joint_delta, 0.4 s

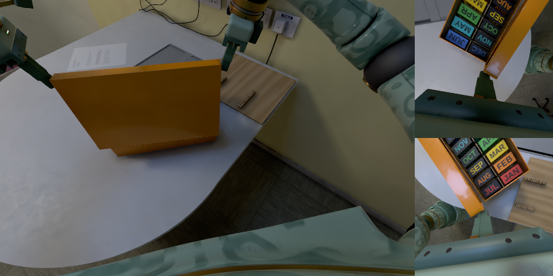R joints 81 32 -58 94 129 -127 35, 514 -136 337, 4 23 -97, 92 -39 -5, 0. L joints 81 45 -55 84 135 -132 11, 536 275 336, 0 -24 -97, -96 -27 6, 0. Torso joints 354. Base. Head -11 57. Camera 128 -14 627, 53 -11 -84, -20 -98 0

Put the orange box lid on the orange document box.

R464463552424368537381500 L466424571419351554398500 B500500500
